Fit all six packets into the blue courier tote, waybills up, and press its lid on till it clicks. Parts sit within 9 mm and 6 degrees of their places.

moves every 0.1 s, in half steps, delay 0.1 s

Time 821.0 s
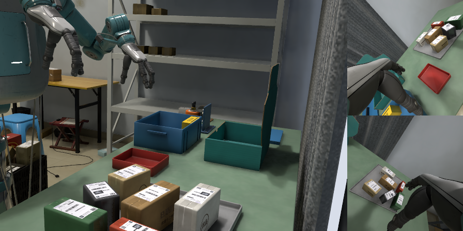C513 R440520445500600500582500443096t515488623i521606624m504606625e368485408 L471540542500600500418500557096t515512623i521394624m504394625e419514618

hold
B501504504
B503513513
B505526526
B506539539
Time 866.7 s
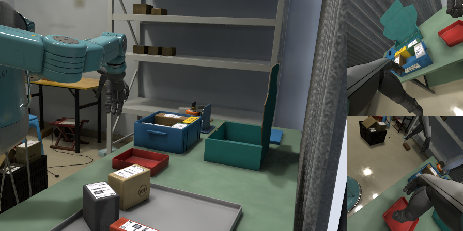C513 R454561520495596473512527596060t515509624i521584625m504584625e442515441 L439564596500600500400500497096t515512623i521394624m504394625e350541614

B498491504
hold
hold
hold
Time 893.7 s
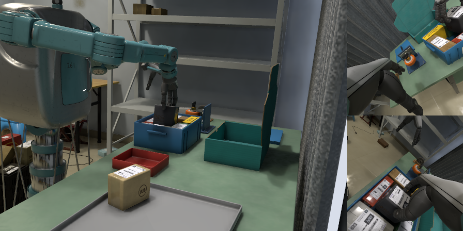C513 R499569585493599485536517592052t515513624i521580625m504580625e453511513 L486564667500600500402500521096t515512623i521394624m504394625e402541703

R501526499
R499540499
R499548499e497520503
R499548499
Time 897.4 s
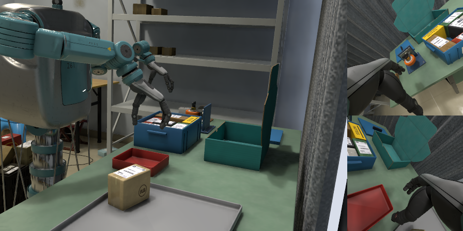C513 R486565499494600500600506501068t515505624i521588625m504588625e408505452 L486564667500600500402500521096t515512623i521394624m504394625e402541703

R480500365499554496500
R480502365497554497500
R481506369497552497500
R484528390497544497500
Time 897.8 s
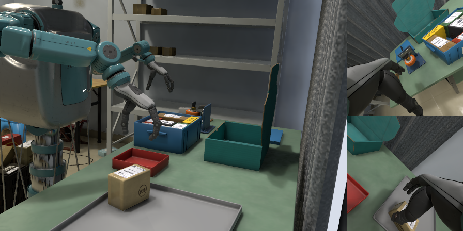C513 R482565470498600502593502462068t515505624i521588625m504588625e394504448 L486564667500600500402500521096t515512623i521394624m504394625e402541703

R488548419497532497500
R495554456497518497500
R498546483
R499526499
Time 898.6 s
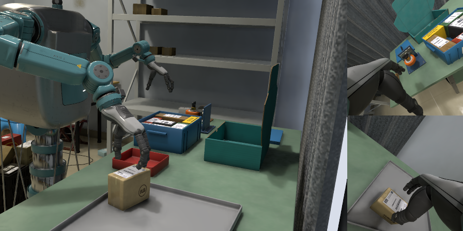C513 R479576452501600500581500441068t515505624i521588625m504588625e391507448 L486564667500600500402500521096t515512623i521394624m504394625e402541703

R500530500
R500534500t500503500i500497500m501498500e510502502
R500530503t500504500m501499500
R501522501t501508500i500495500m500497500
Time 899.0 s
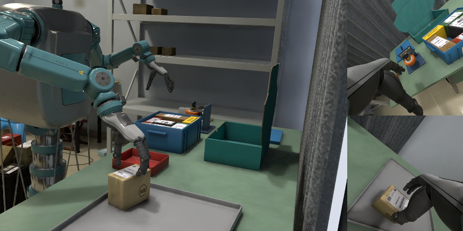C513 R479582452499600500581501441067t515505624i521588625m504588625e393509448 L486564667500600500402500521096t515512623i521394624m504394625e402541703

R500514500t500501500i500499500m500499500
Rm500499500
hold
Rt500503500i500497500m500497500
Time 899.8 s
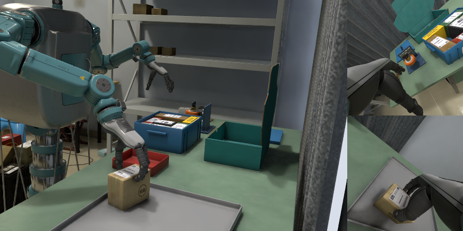C513 R480585452499600500581500441055t515512624i521582625m504582625e394509448 L486564667500600500402500521096t515512623i521394624m504394625e402541703

Rt500508500i500495500m500499500
Rt500513499i500491499m500497499
Rm500496499
Rt501514498i500491499m500494499
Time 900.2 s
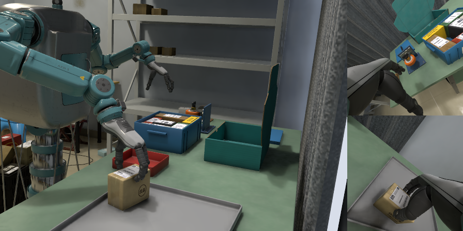C513 R480585452499600500581501441053t515513625i521581625m504581625e394509448 L486564667500600500402500521096t515512623i521394624m504394625e402541703

Ri500491499
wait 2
R500484500
R500462503500498500500
R502428509500496500500
R505402520500492500500
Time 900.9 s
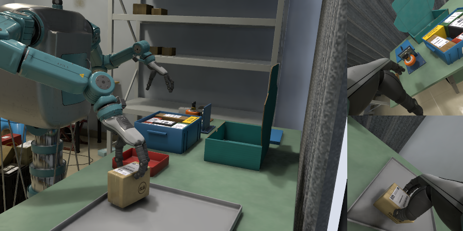C513 R480582452499600500581501441052t515514624i521580625m504581625e393508448 L486564667500600500402500521096t515512623i521394624m504394625e402541703

R509392546500484500500
R512398570500474500500
R517420596500464500500
R520446614500458500500e536484507
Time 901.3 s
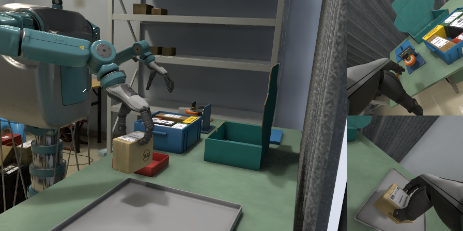C513 R481561461500600500587500451052t515514624i521580625m504581625e391503447 L486564667500600500402500521096t515512623i521394624m504394625e402541703

R522472626501454499500e549490512
R522490628503452500500e553496514
R521500630503452500500e561502520
R522502628501452501500e570500526
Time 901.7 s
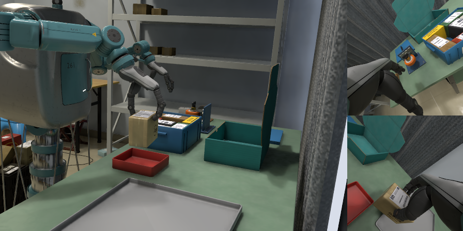C513 R485554486500600500598500481052t515514624i521580625m504581625e401501449 L486564667500600500402500521096t515512623i521394624m504394625e402541703

R523502630500452500500
R523502630501452499500
R521500630503452500500
R522500628503452500500e577500552
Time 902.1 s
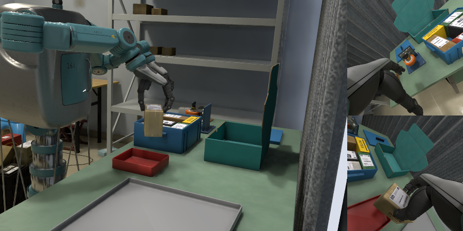C513 R490554514499600500599501516052t515514624i521580625m504581625e416502456 L486564667500600500402500521096t515512623i521394624m504394625e402541703

R523502630503452500500e576500560
R523502630501452499500e576502569
R521502630501452499500e573504577
R522502628501452501500e570506585
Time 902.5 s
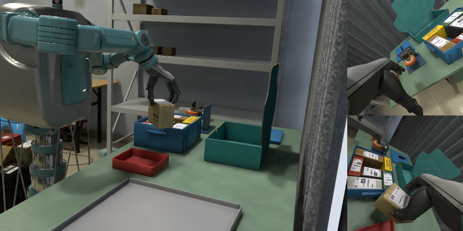C513 R495555541499600501587501549052t515514624i521580625m504581625e432502469 L486564667500600500402500521096t515512623i521394624m504394625e402541703

R522500628501452501500e564508591
R522502628503454500500e559512601
R522502628501454499500e551514610
R522500626501454499500e544514620
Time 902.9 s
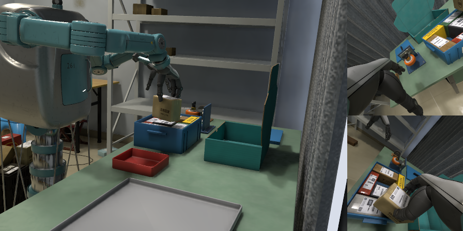C513 R499556568497600501565501576052t515514624i521580625m504581625e446504488 L486564667500600500402500521096t515512623i521394624m504394625e402541703

R519500610500458500500
R516502589501466499500
R510506553501480499500
R503510524501490499500
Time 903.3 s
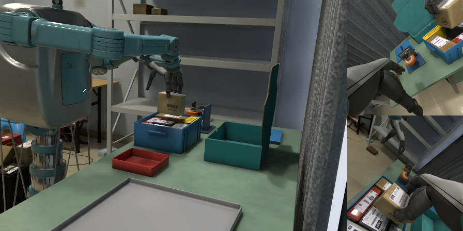C513 R504556591496600501540501592052t515514624i521580625m504581625e453507512 L486564667500600500402500521096t515512623i521394624m504394625e402541703

R501506507
R501502501
hold
hold
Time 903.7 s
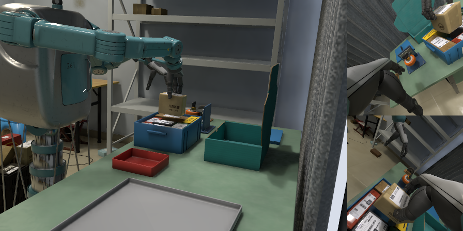C513 R504558595497600501536500593052t515514624i521580625m504581625e453509516 L486564667500600500402500521096t515512623i521394624m504394625e402541703

hold
hold
R500512500499500499500
R499526499
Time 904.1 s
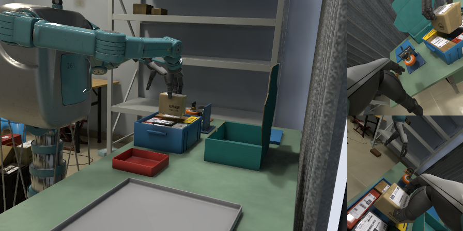C513 R504558594497600501536500593052t515514624i521580625m504581625e453509516 L486564667500600500402500521096t515512623i521394624m504394625e402541703

R499526499
R501518499
R504510499
R504508499
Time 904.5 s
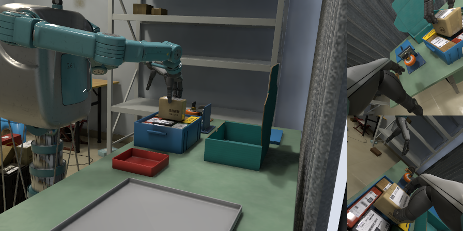C513 R504562594498600501536500593052t515514624i521580625m504581625e453511516 L486564667500600500402500521096t515512623i521394624m504394625e402541703

R504514499
R500524500
R496530501499500496500
R491528502497500494500
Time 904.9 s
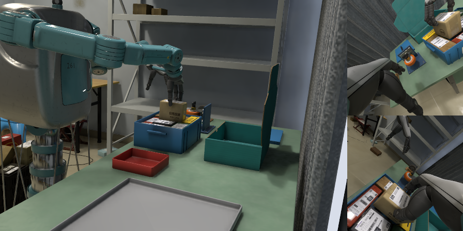C513 R505566594498600501536500593052t515514624i521580625m504581625e453513517 L486564667500600500402500521096t515512623i521394624m504394625e402541703

R493518501
R496506501499500499500
hold
hold
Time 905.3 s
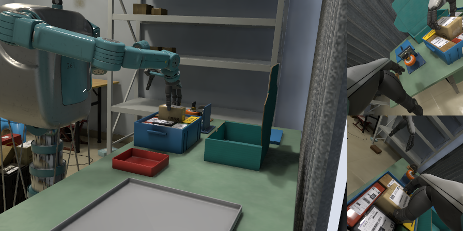C513 R504570594500600499536501593052t515514624i521580625m504581625e452515516 L486564667500600500402500521096t515512623i521394624m504394625e402541703

hold
R501512501e497500500
R501526501501500499500e498508504
R501534501
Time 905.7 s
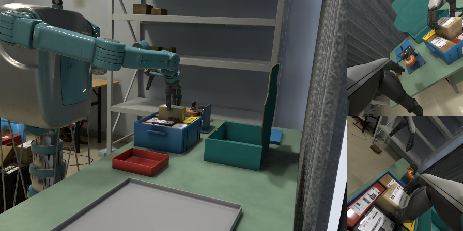C513 R504571594501600499536501593052t515514624i521580625m504581625e452515516 L486564667500600500402500521096t515512623i521394624m504394625e402541703

R501536499501498499500
R500530500
R500522500t501510499i500493499m500496499
R500512500t500503500i500498500m500499500
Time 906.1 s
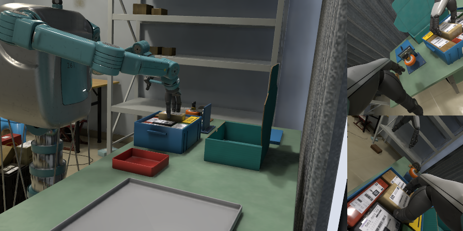C513 R504578595501600500535499594052t515514624i521580625m504581625e451519517 L486564667500600500402500521096t515512623i521394624m504394625e402541703

Rt500499500i500501500m500501500
Rt500499500i500502500m500502500
Rt500499500i500502500m500502500
Rt500498500i500502500m500502500
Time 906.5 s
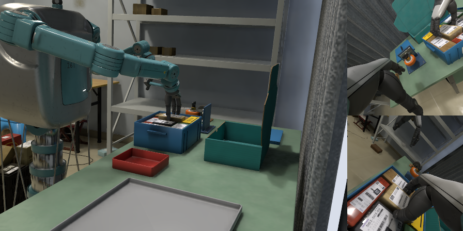C513 R504580595501600500535499594055t515512624i521582625m504582625e451520518 L486564667500600500402500521096t515512623i521394624m504394625e402541703

Ri500502500
Rt500498500
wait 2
R500486500
R500470500
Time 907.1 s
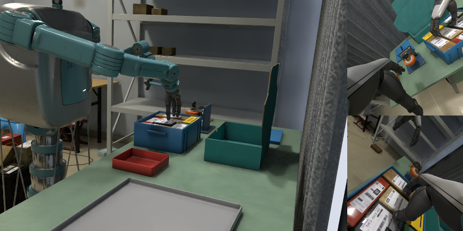C513 R504579595501600500535499594059t515509624i521584625m504584625e451520518 L486564667500600500402500521096t515512623i521394624m504394625e402541703

R500448500
R499430499500502500500
R495404491500506500500e510442475
R490392477500512500500e505430455
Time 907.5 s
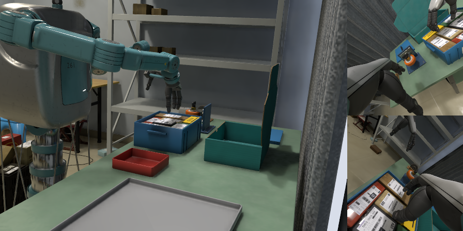C513 R504569595502600500535499593060t515509624i521584625m504584625e452515516 L486564667500600500402500521096t515512623i521394624m504394625e402541703

R476420438499530501500
R458462400500548503500
R448494380501558501500
R445510377501560501500
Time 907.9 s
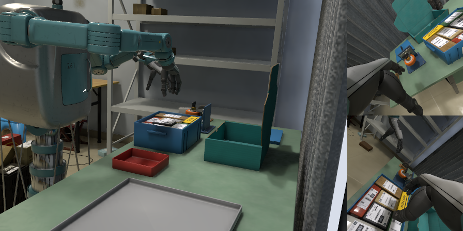C513 R499553583502600499554500584060t515509624i521584625m504584625e451503499 L486564667500600500402500521096t515512623i521394624m504394625e402541703

R446516378501562501500
R446516378500562503500
R447516376500562503500e433504415
R447518376500562503500e429502422
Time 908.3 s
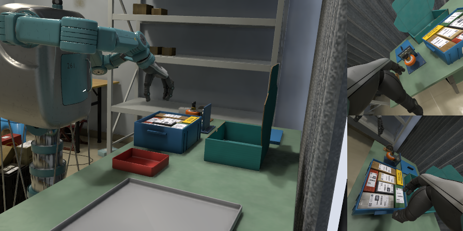C513 R488555557501600500585499553060t515509624i521584625m504584625e439502476 L486564667500600500402500521096t515512623i521394624m504394625e402541703

R448518377500562503500
R448518377499562501500
R449516381499560501500
R454514393500554503500
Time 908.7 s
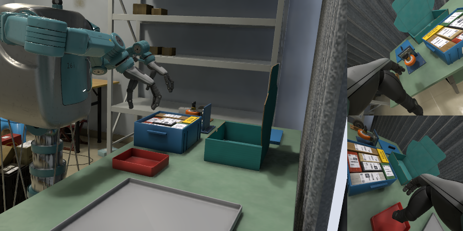C513 R477559531501600500599499511060t515509624i521584625m504584625e423504460 L486564667500600500402500521096t515512623i521394624m504394625e402541703

R467512419500540503500
R480510448499526501500e468498486
R488506475499512501500
R496502493499504501500
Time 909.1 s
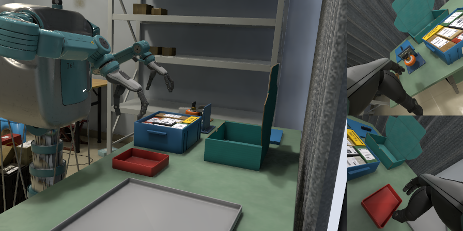C513 R470561514501600501598499481060t515509624i521584625m504584625e410505453 L486564667500600500402500521096t515512623i521394624m504394625e402541703

hold
hold
B499501498
B498507492
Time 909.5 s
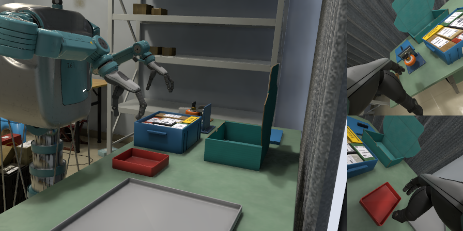C513 R469561513500600500598500479060t515509624i521584625m504584625e410505453 L486564667500600500402500521096t515512623i521394624m504394625e402541703

B496515482
B495523472
B493530464
R500500500 B491537456
